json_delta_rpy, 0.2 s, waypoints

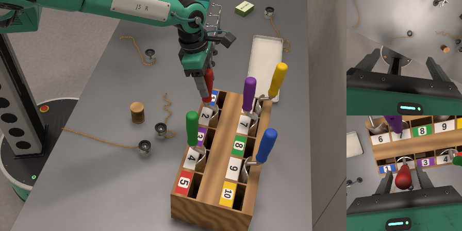R 618 -482 254, 27 -14 -95, -39 -92 2, 56. L 500 -30 409, 0 0 -100, 0 -100 0, 110. Camera 460 -1161 942, 7 65 -76, 99 -11 -1

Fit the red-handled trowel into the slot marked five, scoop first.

{"right": {"position": {"x": 3.1, "y": -1.4, "z": -11.2}, "rotation": {"roll": 0.0, "pitch": -0.1, "yaw": 0.0}}, "left": {"position": {"x": 0.2, "y": -0.2, "z": -0.1}}}
